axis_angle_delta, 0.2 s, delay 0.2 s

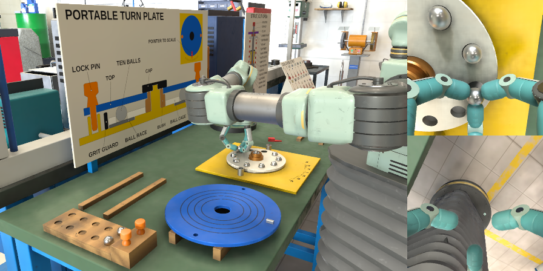R 342 -315 169, 0 0 -100, -83 -56 0, 40, tips 0 -28 133, 24 14 133, -24 13 133. L 556 111 29, 0 -1 -100, 58 82 -1, 14, tips 0 16 132, 13 -7 132, -13 -7 132. Base. Camera -299 743 424, 82 -48 -31, -50 -87 1

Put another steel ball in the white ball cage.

right position: 0.0 0.0 0.0; gripper: 4.0; thumb: 0.0 -0.1 -0.1; index: 0.0 0.0 0.0; middle: 0.0 0.0 0.0
left position: 0.0 -0.1 -0.4; rotation: -0.37 -0.91 -0.19 0.2; gripper: 2.2; thumb: 0.0 0.3 0.0; index: 0.3 -0.2 0.0; middle: -0.3 -0.2 0.0
base: 0.0 0.0 0.0
